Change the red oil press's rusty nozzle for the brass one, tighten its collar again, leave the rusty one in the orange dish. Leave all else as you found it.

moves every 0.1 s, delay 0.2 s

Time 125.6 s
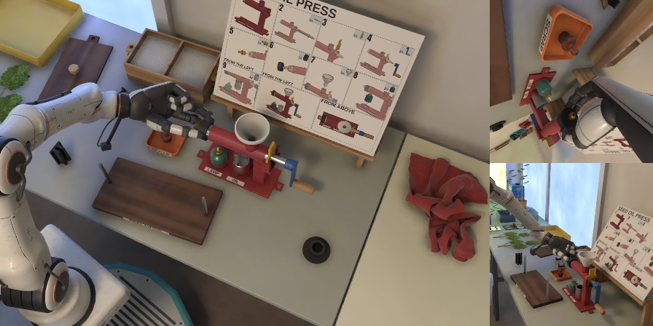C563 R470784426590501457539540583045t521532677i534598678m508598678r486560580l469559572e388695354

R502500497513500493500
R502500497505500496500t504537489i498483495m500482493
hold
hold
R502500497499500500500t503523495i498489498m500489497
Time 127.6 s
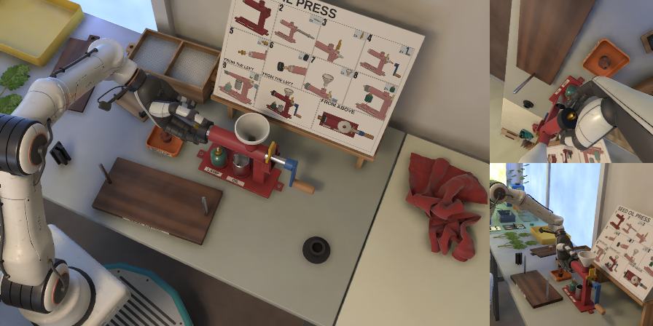C563 R470784426591501459495600493061t522526677i534608678m509608678r486557592l469556583e394704370

R500500498466500515500t500502500i500498500m500498500
R500499499471501512500t500505500i500493500m500494500
R500499498479501508500t500506500m500493500
R500500498488501503500t500510500i500494500m500494500
R501499498t499500500i500494500m500494500
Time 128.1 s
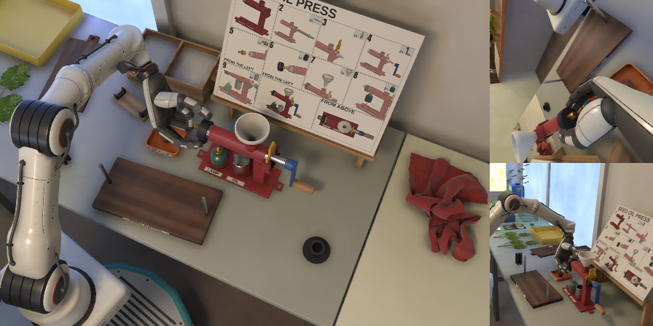C563 R470785426591503459472577443051t522529677i534602678m509602678r486558593l469556584e399717385

R501499498503501496500i500494500m500499500
R501499498510501494500t500511498i499495499m500495498r500500499
R501498498519500490500t502528493i498490497m499489495r500500496l501500497
R501498498528500486500t505541488i497483495m499482493l501501496
R500499498533500484500t505541487i497481495m499481493r500500496
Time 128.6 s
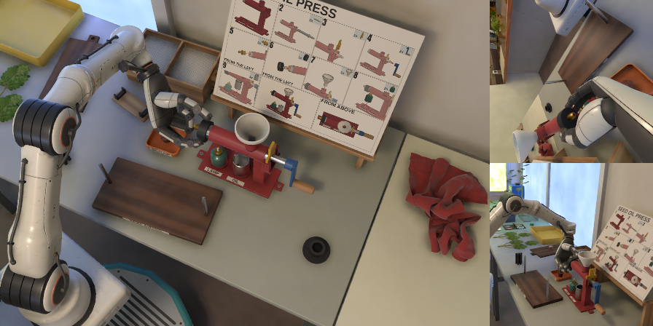C563 R470785426591500458478585452046t521532677i534598678m509599678r486558592l470556583e398714383

R500499498535500484500m500481493r500500496l501501496
R500499498536499484500i497481495r500500496
R500499498534499485500r500501496l500501497
R500499498534499485500r499501496l500501497
R500500498532499485500
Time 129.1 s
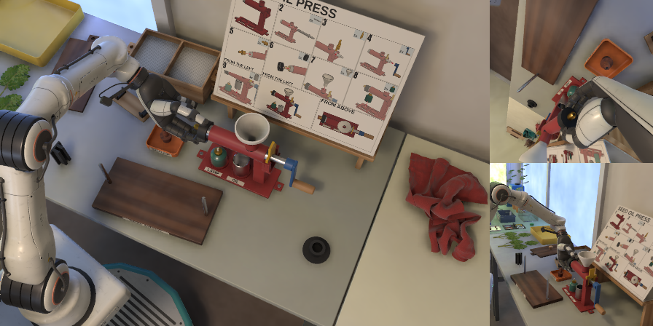C563 R470784426590499457507599513044t521533676i534598678m509598677r486558585l470557577e392701366

R500500498531499485500t505538488m499482494r499501496l500501497
R500500498531499485500
R500500498529499487500t505537489i498483495m499483494r500502497l500501497
R501500498521499490500
R501500498513499493500t505536489r500502499
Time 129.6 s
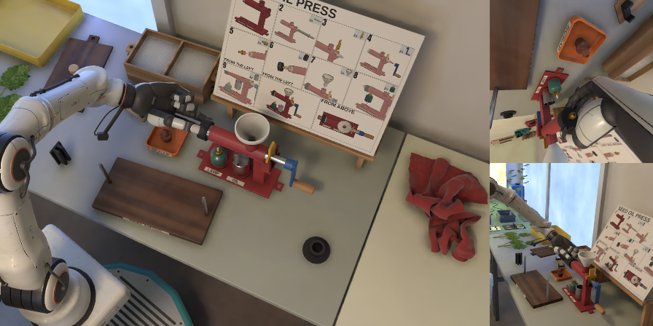C563 R470784426590501457530569565044t521533676i534598678m508598677r486559580l469559573e388695354

hold
hold
R500500499500500500500
hold
hold
R501500498504500498500
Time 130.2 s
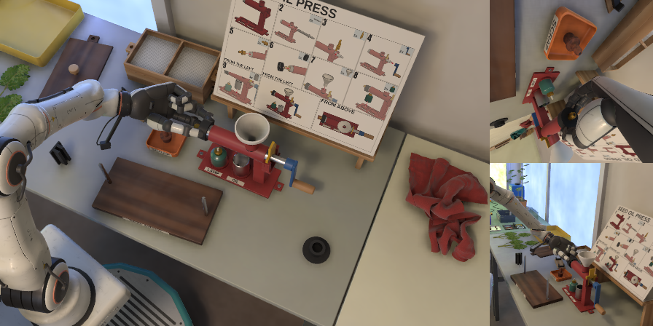C563 R470784426591501458534559573044t520533676i534598678m508598677r486561579l469560572e388695353

R501500498510500495500
R501500498519500491500
R501500498524500488500
R501500498522500488500t507537489i497482495
R501500498516500491500t505528493i498486497m500487496
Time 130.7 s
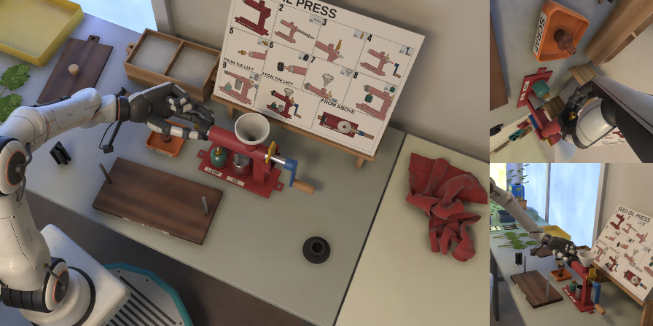C563 R470784426591501458539534585044t520533676i534598678m508598677r486561579l469560572e388695354

R501500498508500495500t502510498i499495499m500495499
R501500498500500499500t499500500i500501500m500501500
R501500498491500503500t500499500i500501500m500501500
R501500498483500508500t500499500i500502500m500502500
R501499498476500512500t500498500i500502500m500502500
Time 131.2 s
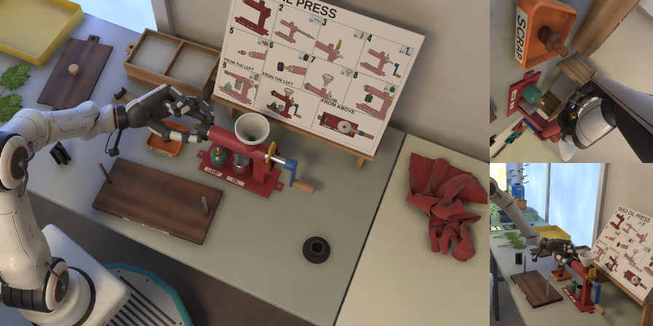C563 R470784426591500458541523588048t520531677i534600678m508600678r486561579l469560572e388696356

R501499499471500515500t500495500i500505500m500505500r500499502l500499502
R500499500470499516500t500493500i500507500m501508500r500496505
R499499500470499516500t501496500i500505500m501505500r500497509l501497507
R500498499469500516500t501499500r500499506l502496506
R500499499470500516500i499500500r500500504l501498507
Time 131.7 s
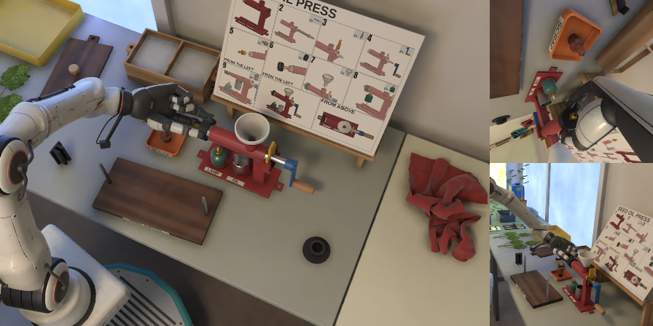C563 R470785426591500458528574561062t521524677i534607678m509608678r486557585l469558575e388695355

R500499499470500516500r500500503l501500505
R500499499469500515500r500500503l500501504
R501499499467501515500r500500503l501500503
R501500499466501516500r500500503
R500500499466501516500
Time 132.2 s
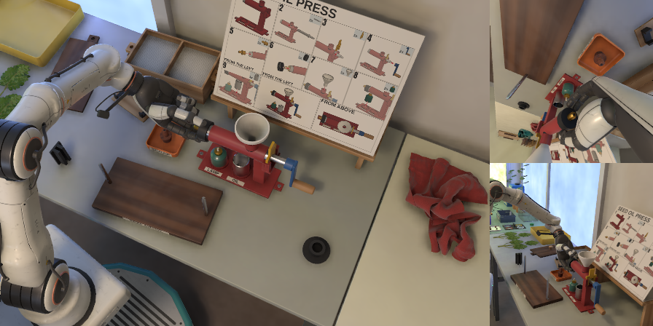C563 R470784426591501459502600507061t521525677i533607678m509608678r486557591l470556584e393701367

R500499498466500515500r500500502
R500499498466500515500t500501500i500499500m500499500
R500499498471501512500t500507500i500493500m500493500
R500500498479502508500t500502500i500499500m500498500
R501500498488501503500t501512498i500495499m500495498r500500498l500500498
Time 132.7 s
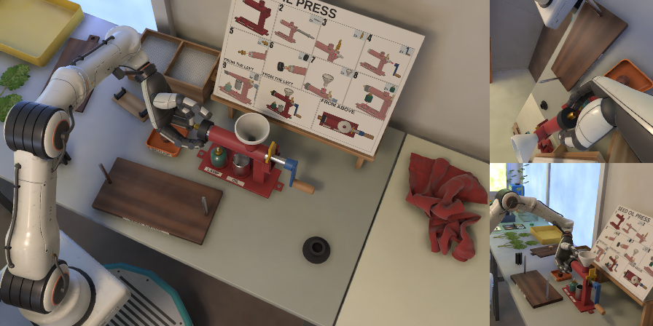C563 R470785426591503459474581448057t521527677i533605678m509606678r486557594l470556585e398715383

R501499498t500502500i500497500m500497500r499500500l500499500
R500499498503501497500t500498500i500496500m500496500l500500501
R500499498509501494500i500502500m500497501r500500501l500500501
R500499498518501490500m500496500
R500499498526500487500i500502500m500496500
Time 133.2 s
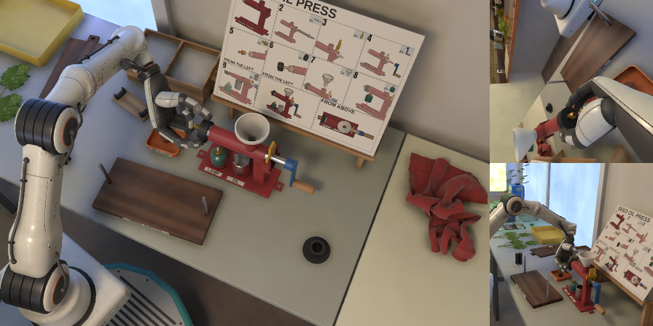C563 R470785426591500458474579445051t521529676i534601678m509600678r485557594l470555585e399717385

R500498498531500486500t500507499i500496500m500497499r500500499l501500499
R500498499533499486500t502523496i499489498m500491497r500500496l501501497
R500498499529499488500t503536491i498482496m499484494l501501496
R499499498521499492500t503538489i498484496m499481493r500500496l501501496
R499500499512499496500t503539489i498482496m499479493r500500496l501501496
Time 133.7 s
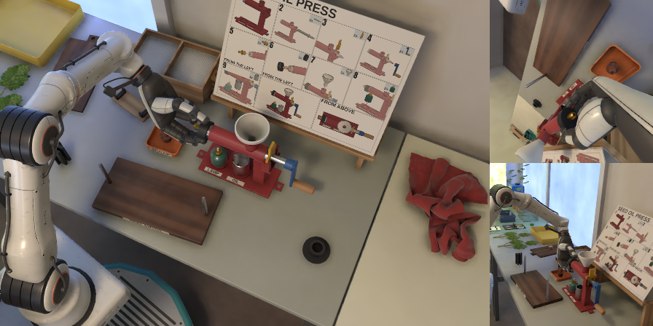C563 R471784426590499457498600494046t521532676i533599677m509599678r486557591l470556582e394704371

Rr500500496
R499500499501500500500t504539488r500501496l500501497
Rr500501496l500501497
hold
Rm499480492r500501496l500501497
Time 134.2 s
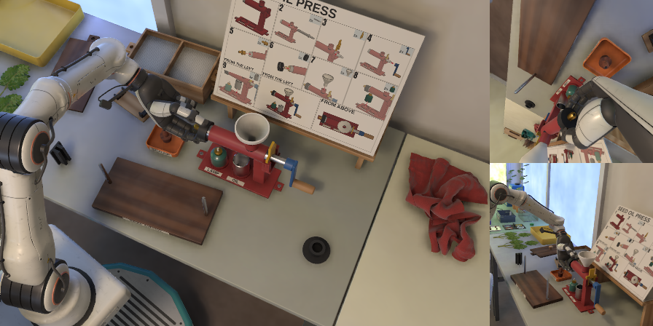C563 R471785426591500458502600505045t521532676i533598678m509598678r486558585l470558577e393702368

R500499498504500499500
R500499498511500495500r499501497l500501497
R500500498519500491500
R500499498527500487500t503538488r499502499
R500499498531499486500
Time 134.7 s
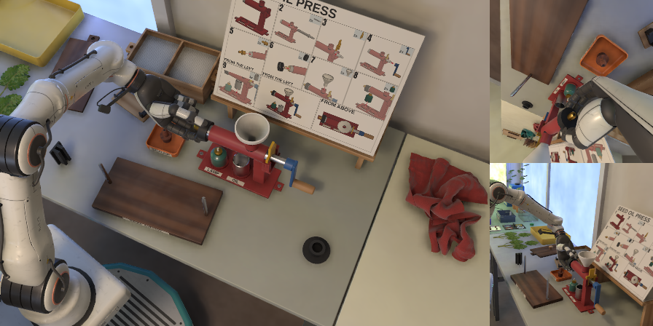C563 R471784426590500457510597521045t521532676i533598678m508598678r486559580l469559573e392700364

R500499498531499486500
R500499498530500485500
R500500498530500485500
R500499498531499485500
R501499498531499484500
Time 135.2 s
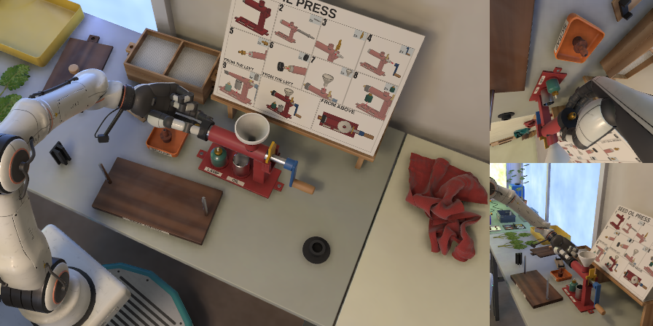C563 R470784426590501457533564569045t521532676i533598678m508598678r486560580l469559572e388695354

R501499498528500485500
R501500498523500488500
R501500498514500492500
R501499499505500496500
hold
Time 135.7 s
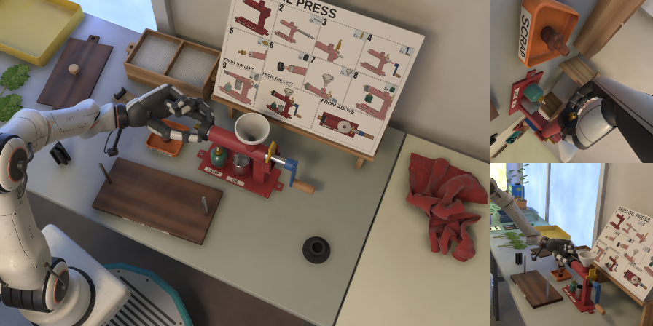C563 R470784426591501458541518589044t520532676i533598678m508598678r485560580l469559572e388696356

hold
Rt503527493i499488497m500486495r500501499
R501499498498500501500t501508499i500497499m500496499r500500499
R500499498492500504500t500499500i500501500m500501500r500499500
R500500498484500508500t499499500i500501500m500501500r500500501
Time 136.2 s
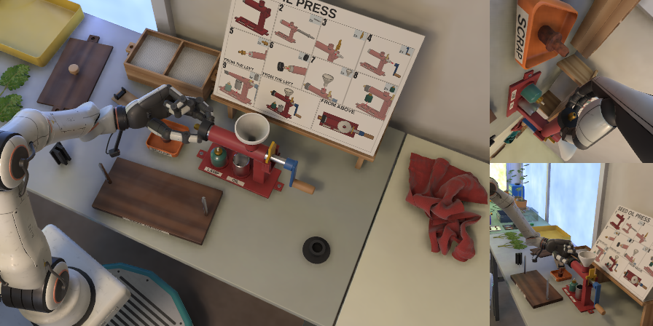C563 R470784426591500458541519589046t521532676i534599678m509598678r486561579l469559572e388696356

R501500498476500512500t499498500i500501500m500501500
R501499499471500515500t499498500i500502500m500502500
R500499500470500516500t500495500i500506500m500507500r500499502l500499502
R499499500470500516500i500507500m500509499r500498506l500498505
R500499499469500516500i500504500m500505499
